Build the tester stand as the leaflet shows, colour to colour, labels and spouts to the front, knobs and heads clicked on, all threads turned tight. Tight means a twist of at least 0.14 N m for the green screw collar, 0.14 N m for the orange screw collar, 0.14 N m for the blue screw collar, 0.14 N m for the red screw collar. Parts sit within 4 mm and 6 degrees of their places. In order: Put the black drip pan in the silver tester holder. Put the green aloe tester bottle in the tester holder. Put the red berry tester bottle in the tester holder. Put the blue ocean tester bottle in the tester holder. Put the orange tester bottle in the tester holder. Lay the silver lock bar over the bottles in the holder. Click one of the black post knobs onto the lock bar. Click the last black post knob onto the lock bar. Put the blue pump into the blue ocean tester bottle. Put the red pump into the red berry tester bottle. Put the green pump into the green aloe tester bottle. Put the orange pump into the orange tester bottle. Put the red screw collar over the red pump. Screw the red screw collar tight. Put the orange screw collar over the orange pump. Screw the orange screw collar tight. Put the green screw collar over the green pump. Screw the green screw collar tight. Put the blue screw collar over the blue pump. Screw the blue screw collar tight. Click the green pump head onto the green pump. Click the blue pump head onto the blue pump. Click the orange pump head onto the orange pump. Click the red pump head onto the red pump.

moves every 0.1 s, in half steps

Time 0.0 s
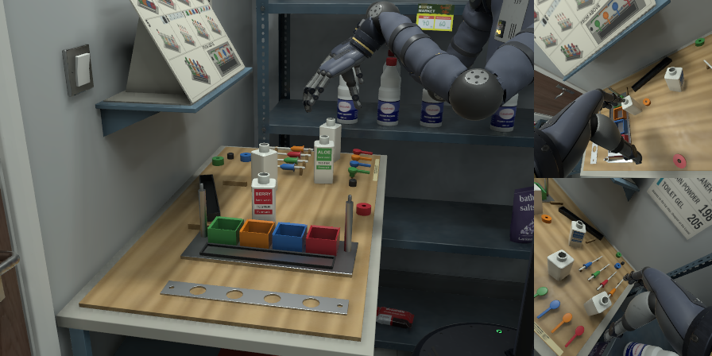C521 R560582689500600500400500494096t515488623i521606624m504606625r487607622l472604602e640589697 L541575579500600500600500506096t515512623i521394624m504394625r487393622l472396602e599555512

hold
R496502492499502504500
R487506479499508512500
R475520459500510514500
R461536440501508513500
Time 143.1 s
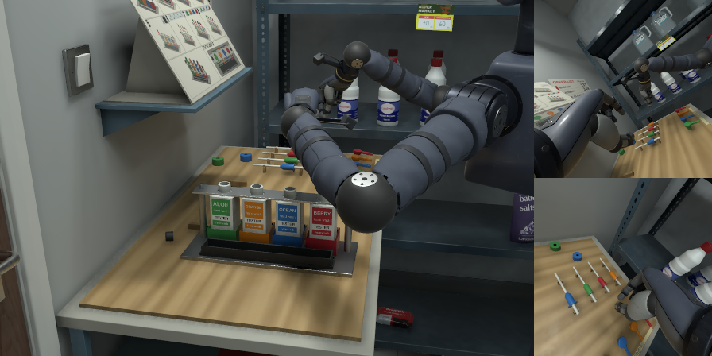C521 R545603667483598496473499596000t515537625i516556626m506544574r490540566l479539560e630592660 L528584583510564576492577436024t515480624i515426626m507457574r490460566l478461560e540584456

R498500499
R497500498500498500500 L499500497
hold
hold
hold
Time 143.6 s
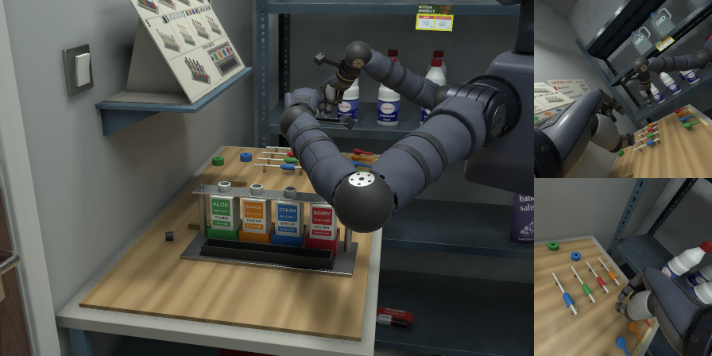C521 R545603667483598496472499596000t515537625i516556626m506544574r490540566l479539560e631592660 L528584583510564576492577436024t515480624i515426626m507457574r490460566l478461560e540584457

hold
Le502510501
Le504530508
Le508546513
Le509554518
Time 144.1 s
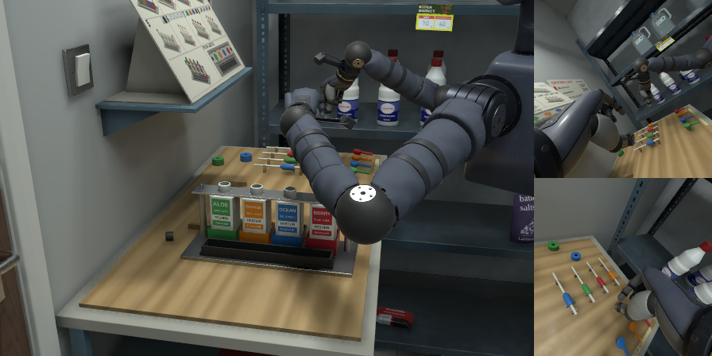C521 R545603667483598496472499596000t515537625i516556626m506544574r490540566l479539560e631592660 L528584583510564576492577436024t515480624i515426626m507457574r490460566l478461560e541590458

Le510556521
Le512560525
Lt500501500e513562531
L493502493494498501500t500502500i499499499e511546524
L481506482487496501500e505510503
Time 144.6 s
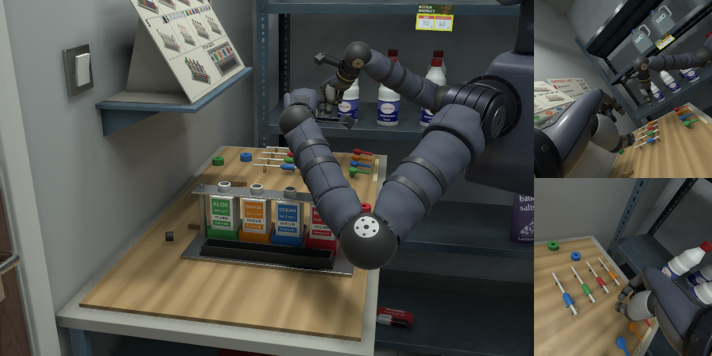C521 R545603667483598496472499596000t515537625i516556626m506544574r490540566l479539560e631593660 L527584582509566574492575434025t515481624i515426625m507457574r490460566l478461560e544605465

L463522468482494502500e504484483
L448540456479492503500i500499500e508478474
L436542445481494504500
L427532439481494504500
L424520437482494502500
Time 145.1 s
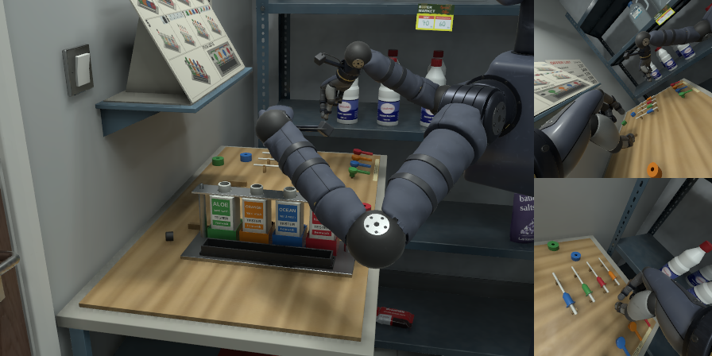C521 R545603667483598496472499596000t515537625i516556626m506544574r490540566l479539560e631592660 L510594568503579561495561421026t515482624i515425625m507457574r490460566l478461560e546602460

L422514436484494502500
L420510437484496502500e488472492
L420508437484496502500e484464492
L421506438484494502500e483466496
L420508439486494500500e480464501
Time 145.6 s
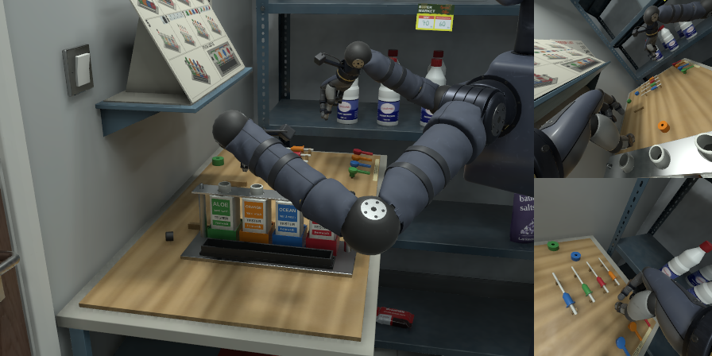C521 R545603667483598496472499596000t515537625i516556626m506544574r490540566l479539560e631593660 L488597549499586550499550414026t515482624i515425625m507457574r490460566l478461560e543595458

L418510443484494502500e473454504
L416514446482494502500
L416522453480494501500
L415532465477492502500
L419546484474490502500
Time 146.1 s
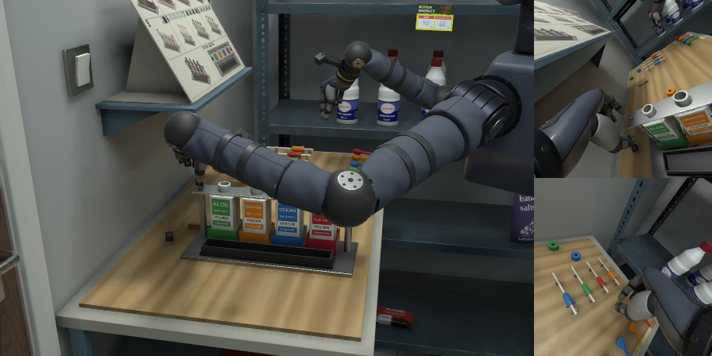C521 R545603667483598496472499596000t515537625i516556626m506544574r490540566l479539560e631593660 L464603536496594534504534406026t515482624i515425625m507457574r490460566l478461560e534586464

L423558507471490500500
L434568530469490499500
L446574548469490499500
L456580552473490501500
L463582548474490502500
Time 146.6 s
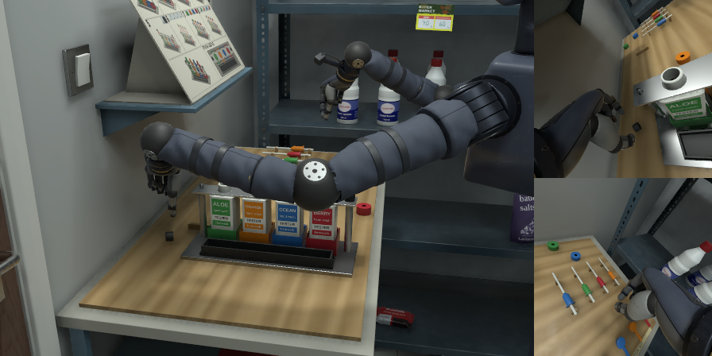C521 R545603667483598496472499596000t515537625i516556626m506544574r490540566l479539560e631592660 L449624544497600507513508401026t515482624i515425625m507457574r490460566l478461560e523588486

L473576537480492501500
L485560526490496501500
L494540513494498501500
L499518504
hold
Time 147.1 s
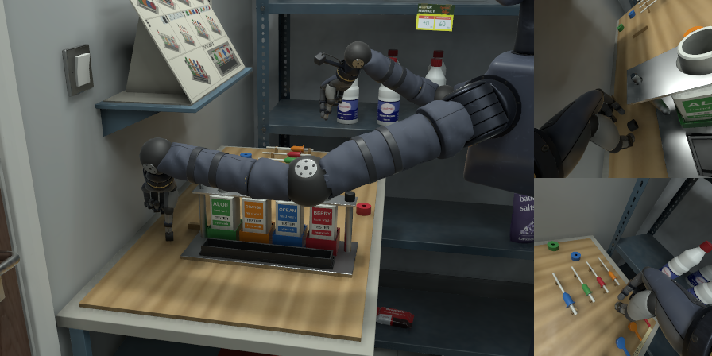C521 R545603667483598496472499596000t515537625i516556626m506544574r490540566l479539560e631592660 L445635548497600499516500401026t515482624i515425625m507457574r490460566l478461560e521591497

hold
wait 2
L500500500
L500502500t500496500i500503500
L500514500t500495500i500504500
L498528499
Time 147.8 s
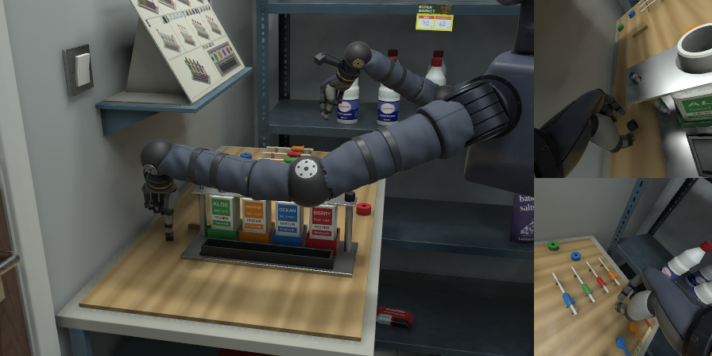C521 R545603667483598496472499596000t515537625i516556626m506544574r490540566l479539560e631592660 L445636548496600499516500401023t515479624i515427625m507457574r490460566l478461560e521591497

L498530499t500496500i500504500
L500524500t500496500i500504500
L501514498i500504500
L501508498t500496500i500504500
Lt500496500i500504500
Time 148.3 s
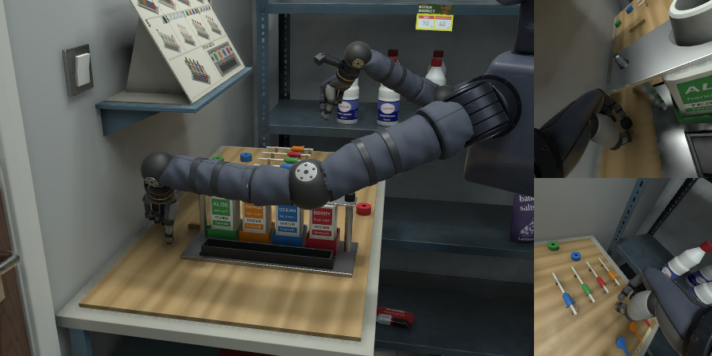C521 R545603667483598496472499596000t515537625i516556626m506544574r490540566l479539560e631592660 L445642548496600499516500401015t515474624i515432625m507457574r490460566l478461560e522593498

Lt500496500i500504500
Lt500496500i500504500
Lt500496500i500504500
Lt500496500i500504500
Lt500499499i500502499
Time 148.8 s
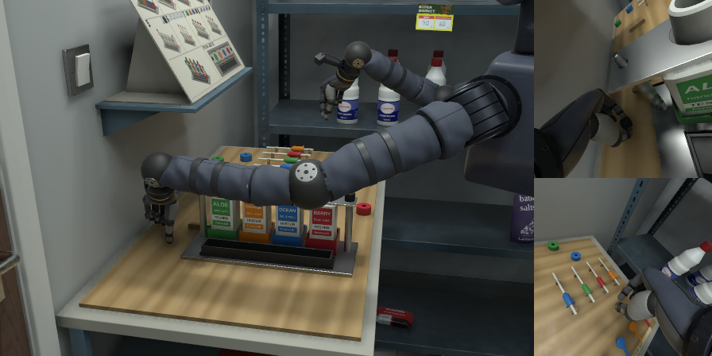C521 R545603667483598496472499596000t515537625i516556626m506544574r490540566l479539560e631592660 L445642548496600499516500401008t515469625i515436626m507457574r490460566l478461560e522593498

Lt501495498i501506498m500500498r500499498l500500499
Lt501490497i502510497m500500497r500500497l501500497
Lt501489497
Lt501489497i502510497m500500497r500500497l501499497
L500496500t501489497m500500497r500500497l501499497
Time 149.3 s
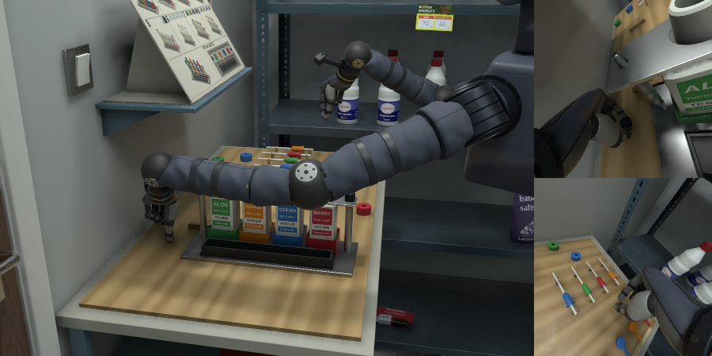C521 R545603667483598496472499596000t515537625i516556626m506544574r490540566l479539560e631592660 L445642548496600499516500401006t515468624i516438625m507456571r490460563l479461556e522593498

L500484500500494500500i501511497m500500497
L501470498500486500500m500500497r500500497l500500498
L503466488500476500500m500500497l500500498
L504468476502468501500
L507476450502468501500m500500497r500499497l500499498
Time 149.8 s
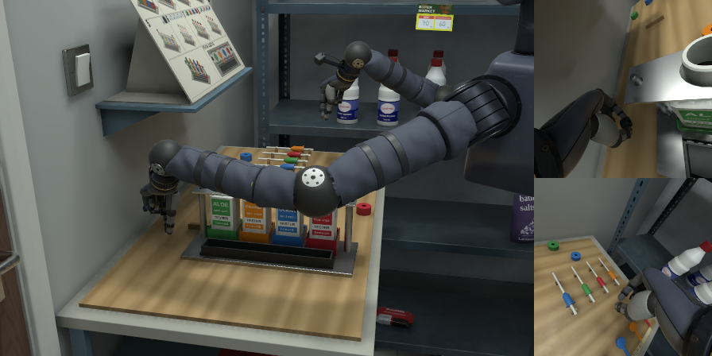C521 R545603667483598496472499596000t515537625i516556626m506544574r490540566l479539560e631592660 L446635544496600499536500407006t515469624i515438625m507456567r490460559l479460553e524593489

L513486427501472498500t501488496m500500497e530484412
L519494410501478498500t501487496i502512496
L528494408500482500500t501486496i502513496m500499498r500499499l500499499
L540474433500476500500t501486496i502514495
L549452466500470500500r500499499
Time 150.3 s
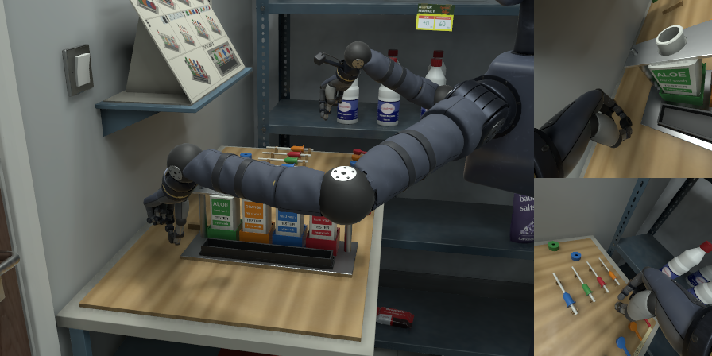C521 R545603666483598496472499596000t515537625i516556626m506544574r490540566l479539560e631592660 L453630523497600498557500418007t515468624i515438625m507455563r490459557l478458551e533584464

L553440497500466500500r499499499
L554436517501464498500
L554434527501464498500
L555434532501466498500
L560434540501466498500
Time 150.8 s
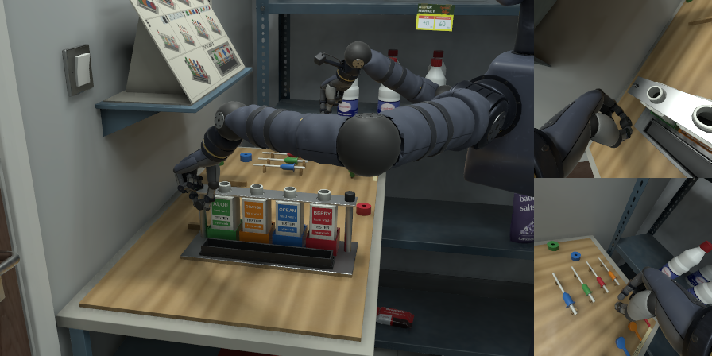C521 R545603667483598496472499596000t515537625i516556626m506544574r490540566l479539560e631592660 L469612529497600497580500440007t515468624i515438625m507455563r490458556l478458551e540560453

L565434543499466497500
L568440546499468497500
L569446548501470498500e472596532
L572452551501474498500
L574456554498478499500
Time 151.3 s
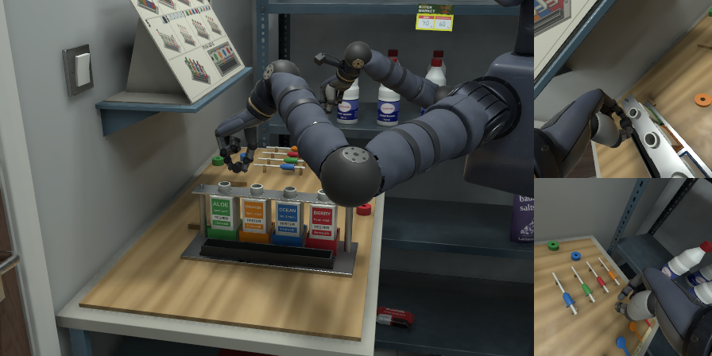C521 R545603667483598496472499596000t515537625i516556626m506544574r490540566l479539560e631593660 L488597542498600498594501465007t515468624i515438625m507455563r490458556l478458551e534575460

L578462557498480499500
L575468557499482497500e455526585
L563480547499486497500e466498566
L547492534498490499500e475492548
L527498518e486498532
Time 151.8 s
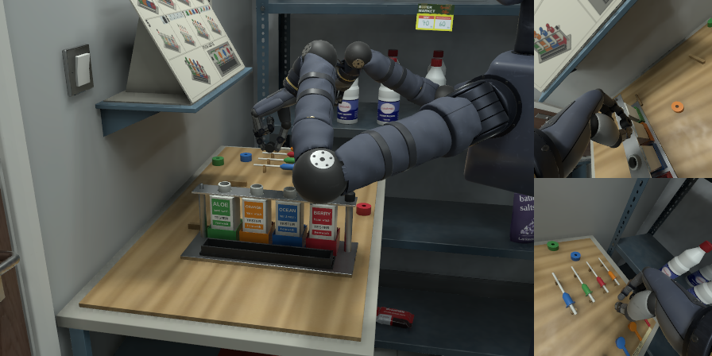C521 R545603667483598496472499596000t515537625i516556626m506544574r490540566l479539560e631592660 L504591554498600497598501478007t515468624i515439625m507455563r490458556l478458551e524582478

Le495500511
L502500501501500498500
L500500500
hold
hold
hold
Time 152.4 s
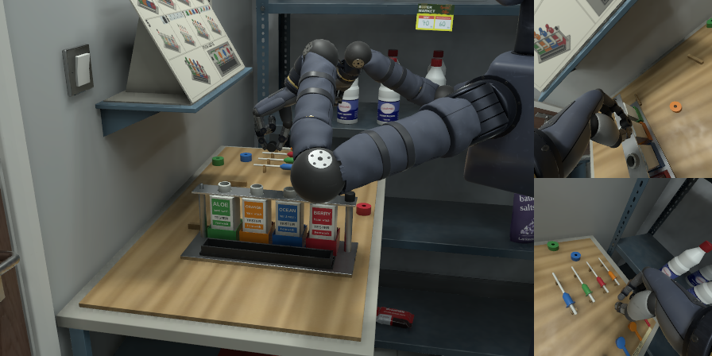C521 R545603667483598496472499596000t515537625i516556626m506544574r490540566l479539560e631593660 L505591554499600497598500479007t515468624i515439625m507455563r490458556l478458551e524582480

R500496500 L500498500
R500486500e500486500 L500486500e500486500
R500472500e500470500 L500472500e500470500
R501458498e500460500 L500460500e499460502
R503450499e497456501 L501450498e497458505
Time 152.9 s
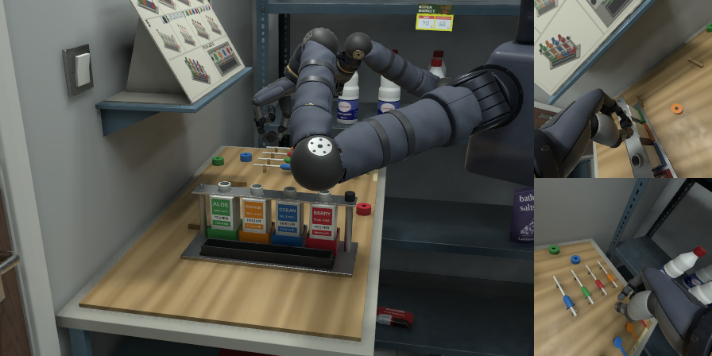C521 R545595667483598496472499596000t515537625i516556626m506544574r490540566l479539560e631587660 L504584554499600497598500479007t515468624i515439625m507455563r490458556l478458551e523576480

R500456500e498460499 L503456499e498462503
R500460500e498462499 L500460500e499462502
R500464500e500464500 L500464500e500462500
R500466500e500464500 L500466500e500464500
R500466500e500464500 L500464500e500464500
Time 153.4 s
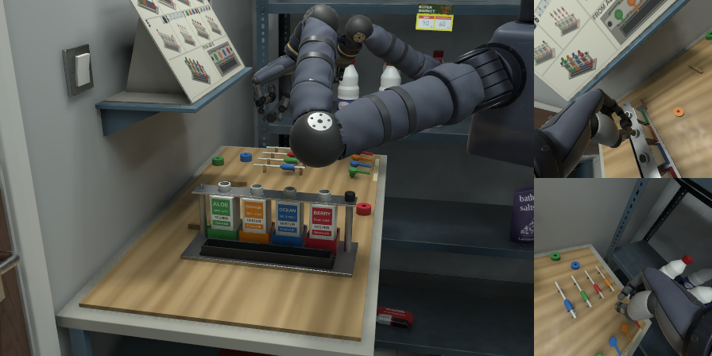C521 R545585667483598496472499596000t515537625i516556626m506544574r490540566l479539560e631576660 L505573554499600497598500479007t515468624i515439625m507455563r490458556l478458551e523566480

R500464500e500464500 L500462500e500464500
R500462500e500462500 L500462500e500464500
R500462500e500462500 L500464500e500462500
R500464500e500464500 L501464498e500462500
R502468501e501466498 L501468498e501466498
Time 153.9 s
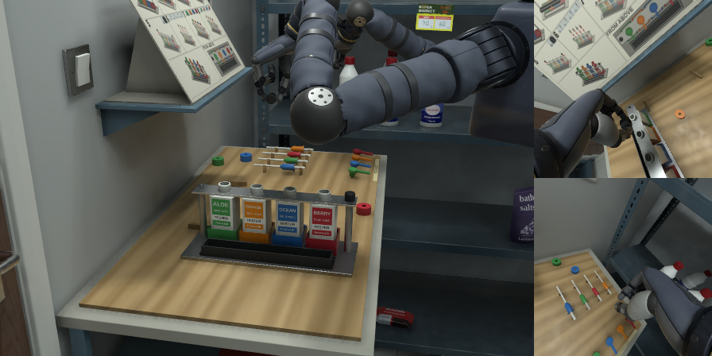C521 R545575667483598496472499596000t515537625i516556626m506544574r490540566l479539560e631566660 L505563554499600497598500479007t515468624i515439625m507455563r490458556l478458551e523555480

R502476501e506470499 L502476501e503466495
hold
hold
hold
hold
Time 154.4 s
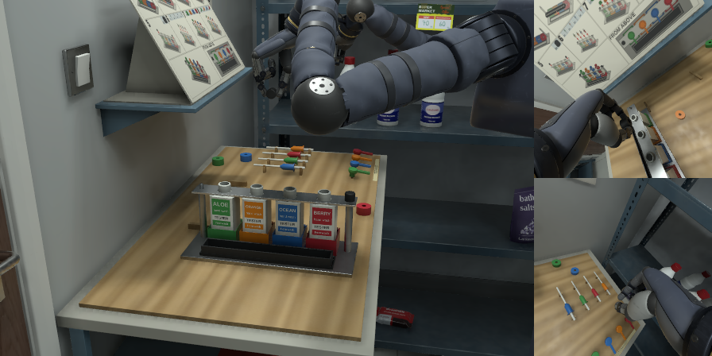C521 R545573667483598496472499596000t515537625i516556626m506544574r490540566l479539560e631562660 L505561554499600497598500479007t515468624i515439625m507455563r490458556l478458551e524551480

hold
R501498498 L499504502489502502500
L498512506478504504500e487480520
L495520511471506507500e484456516
L494524513467506509500e483446522
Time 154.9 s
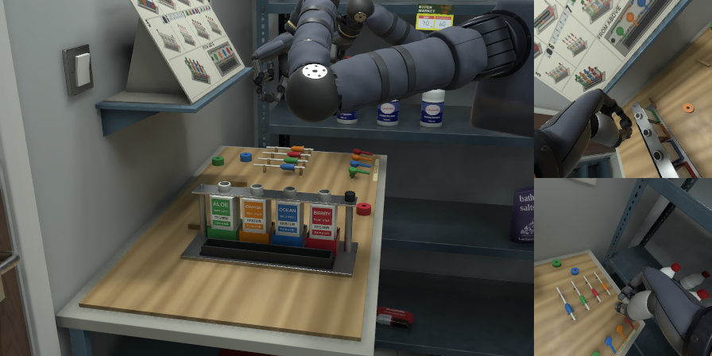C521 R545573667483598496472499596000t515537625i516556626m506544574r490540566l479539560e631562660 L504564555495598480597500475007t515468624i515439625m507455563r490458556l478458551e521547483

L494528513467506509500e484446528
L493530510467506509500e486452532
L493534510464506510500t502490497i501508497m500500499r500499499e485456540
L491536511464506510500t502494499i501504499r500499500e486460546
Re500500500 L489538509466506511500m499500500e489468545
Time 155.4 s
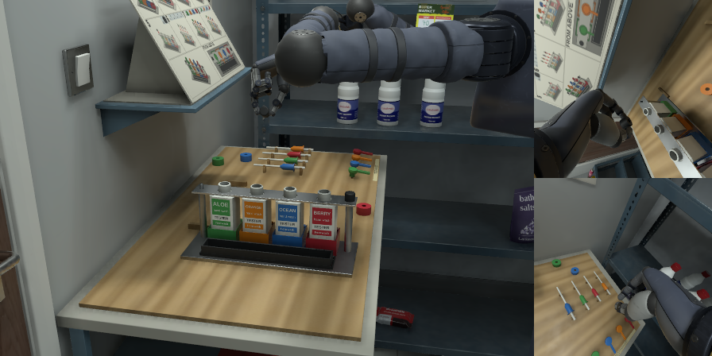C521 R545572667483598496472499596000t515537625i516556626m506544574r490540566l479539560e631562660 L501572557484585450595500470007t516469624i515437625m507455562r490457556l478458551e517534493

L487542508466508511500t501494499m500500501r500500501e492474545
L482552502466508511500t500494498m500500502e493494546
L472558498468506512500e494506544
Re502496501 L456568490468506512500e496502538
L441572484467508514500t500493498i501508498e497510534
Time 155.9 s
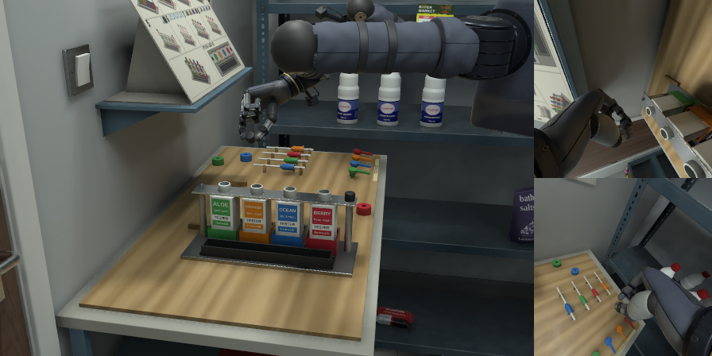C521 R545573667483598496472499596000t515537625i516556626m506544574r490540566l479539560e631562660 L491588555472562427593500464007t516468624i516437625m507455564r490457557l478458551e515531505

L427562483468508515500t500492498i501510497m500500499e499516526
L423550482469508513500t500490497i501511496r500500499e497516529
L426538484467508514500t501488497i502512496
L433528489468508515500t501486496i502513496
L446526491468508515500i502514496e502530526
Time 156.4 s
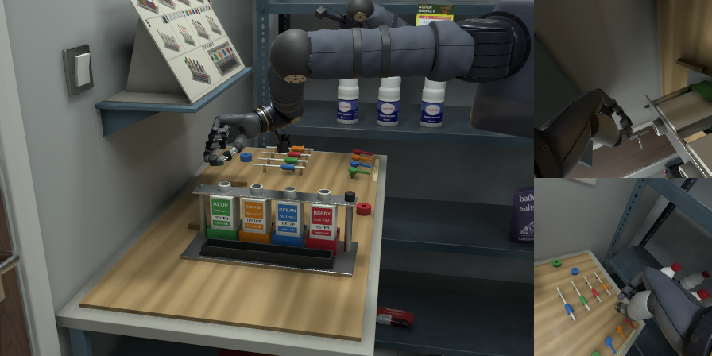C521 R545573667483598496472499596000t515537625i516556626m506544574r490540566l479539560e631562660 L471598551460532414591500458006t515468624i516438625m507455563r490458556l478458551e515536514

L461524493468508515500e503532531
L476522493470506516500
L485520497470506516500t501488496i502512496
L494518498474506514500t501490497i502510497r500499499
L498516499482506509500t501495499i501505499
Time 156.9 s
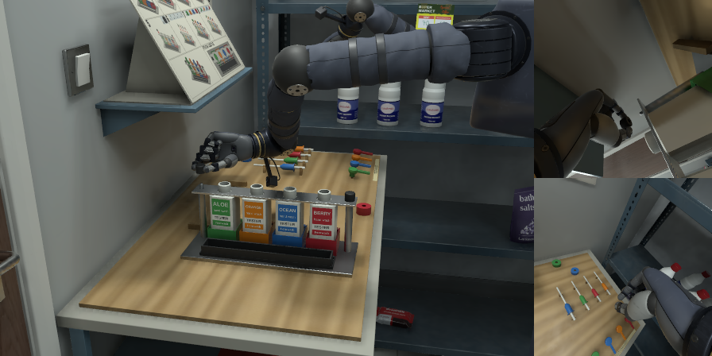C521 R545573667483598496472499596000t515537625i516556626m506544574r490540566l479539560e631562660 L466603550453502412588500453007t515468624i516438625m507455563r490457556l478458551e517544523

Lr500499500
L500502500499502502500m500500501r500500501
hold
L502500501500500500500
hold
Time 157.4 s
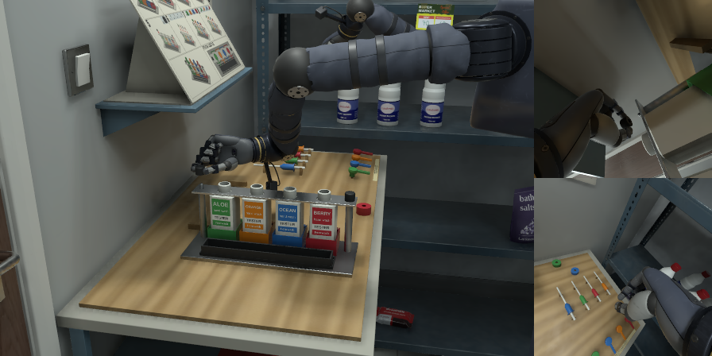C521 R545573667483598496472499596000t515537625i516556626m506544574r490540566l479539560e631562660 L466603550452500412588500452007t516469624i516437625m507455564r490457557l478458551e517546524

hold
hold
L499502497498500499500
L498506499497500501500
L500514500497500501500
L500518500
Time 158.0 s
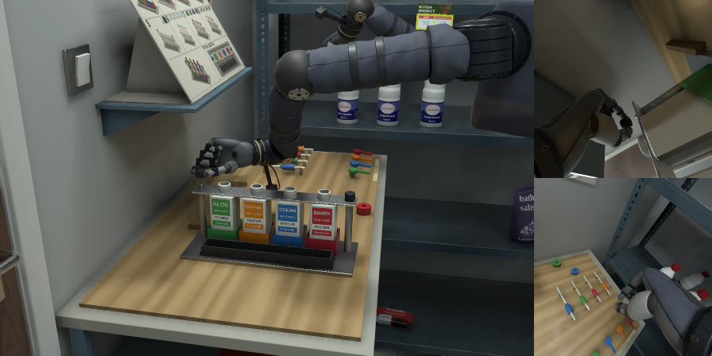C521 R545573667483598496472499596000t515537625i516556626m506544574r490540566l479539560e631562660 L466605550452498412588499452007t516469624i516437625m507455564r490457557l478458551e517547525

L500518500
L500516500
L500510500
L500508500
L502508501
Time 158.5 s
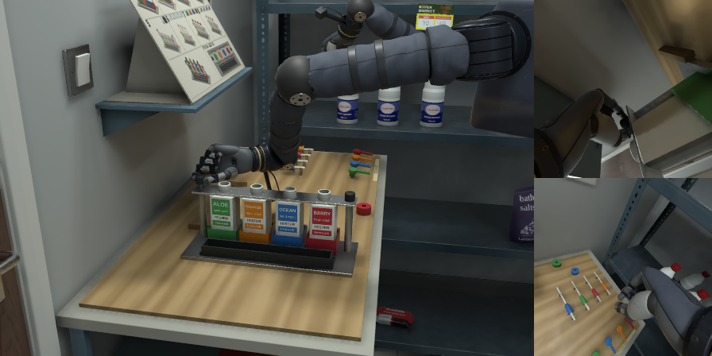C521 R545573667483598496472499596000t515537625i516556626m506544574r490540566l479539560e631562660 L465609550452498412588499452007t516469624i516437625m507455564r490457557l478458551e518550526

L502506501
L500504500
L500506500
hold
hold
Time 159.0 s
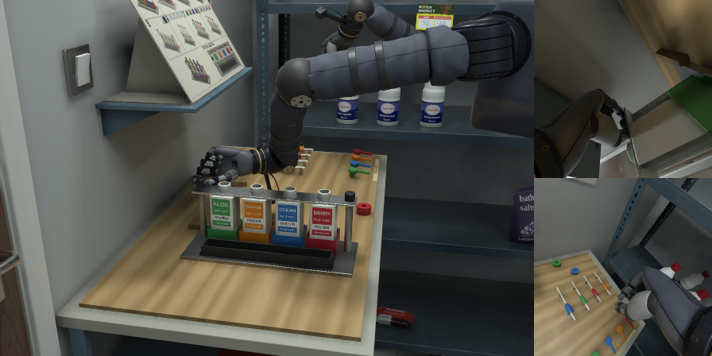C521 R545573667483598496472499596000t515537625i516556626m506544574r490540566l479539560e631562660 L466610550452498412588499452008t516469624i516438625m507455564r490457557l478458551e518551527

hold
hold
hold
L498500499t500490497i501510497l500500501
Lt500488496i501511496
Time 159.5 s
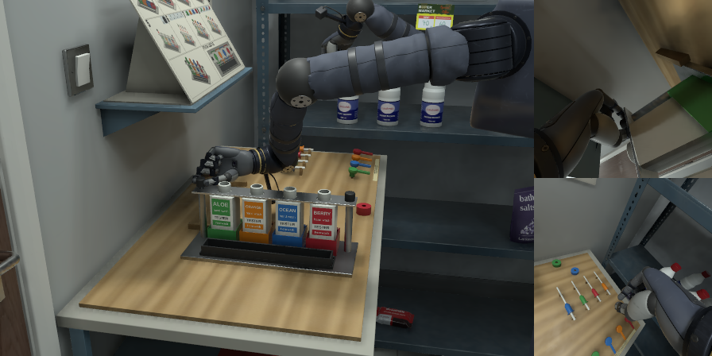C521 R545573667483598496472499596000t515537625i516556626m506544574r490540566l479539560e631562660 L465610550452498412588499452007t516469624i516438625m507455564r490457557l478458552e518551527

L500504500t501487496i502512496m500500499l501500500
L500506500r500500499
L500506500l500500499
L500506500
L500506500
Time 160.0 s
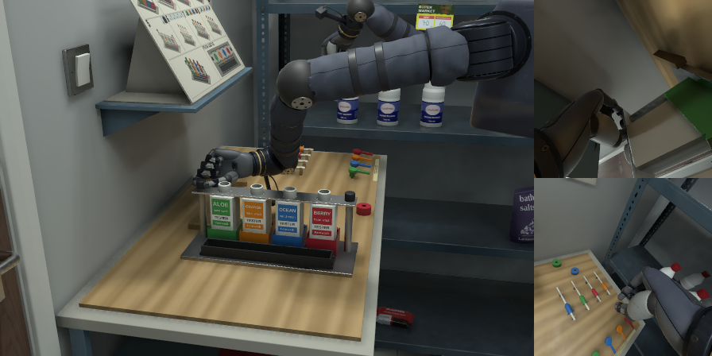C521 R545573667483598496472499596000t515537625i516556626m506544574r490540566l479539560e631562660 L466612550452498412588499452007t515469624i516438625m507455563r490457556l478458551e519552527

L500506500
Lt502485496i502513496
Lt502482495i502516495
Lt503480493i503519493
Lt503477492i503521492
Lt504475490i504524490
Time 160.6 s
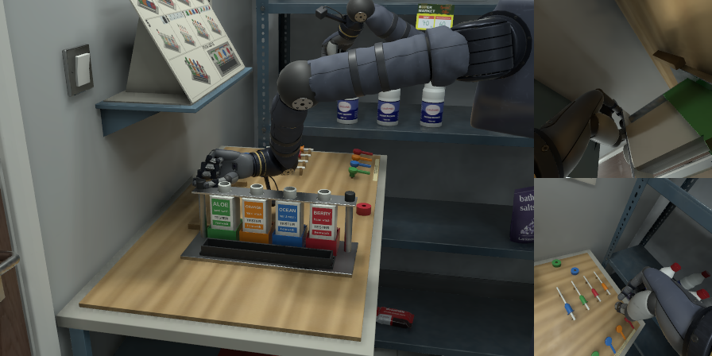C521 R546573667483598496472499596000t515537625i516556626m506544574r490540566l479539560e631562660 L466612550452498412588500452006t514468624i515439625m507455563r490457556l478458551e519552527

Lt505472489i505526489
hold
Li502526488
Lt504479492i504520492
L500500500t501492498i502507498
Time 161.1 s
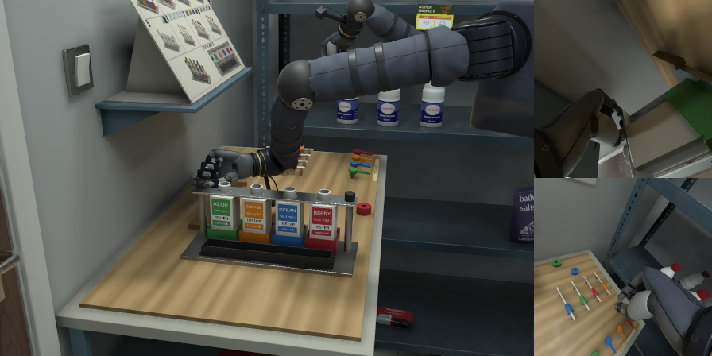C521 R545573667483598496472499596000t515537625i516556626m506544574r490540566l479539560e631562660 L466612550452498412588500452006t515468624i516439625m507455563r490457556l478458551e519552527

L500498500t500501500i501499500
L498498499t499502500i500498500
L498498499t500503500i500497500
L501496498t500503500i500496500
L501496498t501505500i500495500m500501505r500502503l501501504
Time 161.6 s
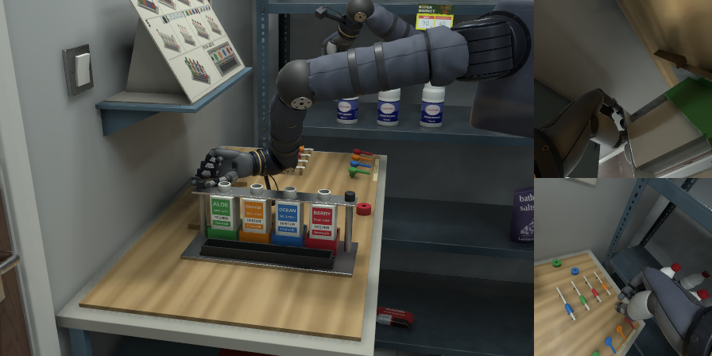C521 R545573667483598496472499596000t515537625i516556626m506544574r490540566l479539560e631562660 L466611550452498412588499452012t514472624i516434625m507455563r490457556l478458551e519552527

Li499496500m500501506r500502506l500501503
Lt501502500m500500506r500501504l501502506
Lt500501500m499500506r500501503l500500503
Lm499500502r500500502l500500503
Lm500500502l500500502
Lm500500502r500500502
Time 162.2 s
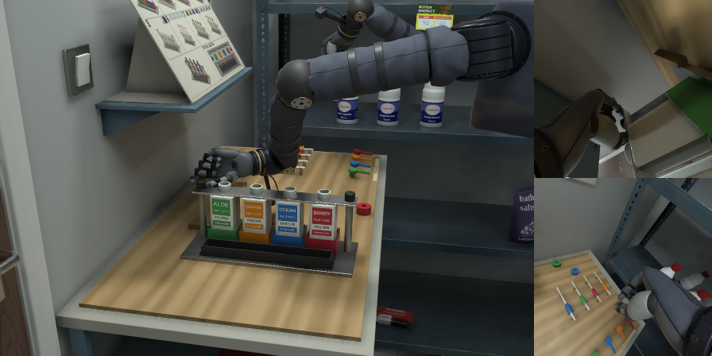C521 R545573667483598496472499596000t515537625i516556626m506544574r490540566l479539560e631562660 L465611550452498412588499452016t515475624i515431625m506457572r490459563l478460558e518552527

Lr500500502
Lm500500502r500500502l501500501
L502498504m500500502r500500502
L511488524
L517478543503500499500l500501501
L517478543511496495500r500500501
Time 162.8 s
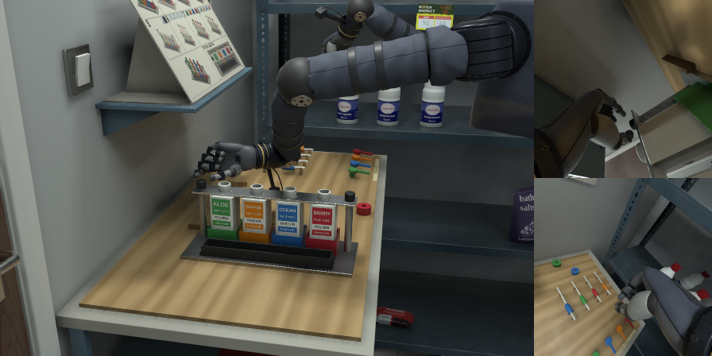C521 R545573667483598496472499596000t515537625i516556626m506544574r490540566l479539560e631562660 L468608556452501412588499452016t515475624i515431625m506457574r490459565l479461559e519551529

L512480529521494490500
L508484513529492488500
L506486499532492488500
L504488493532492488500
L505488489532490488500
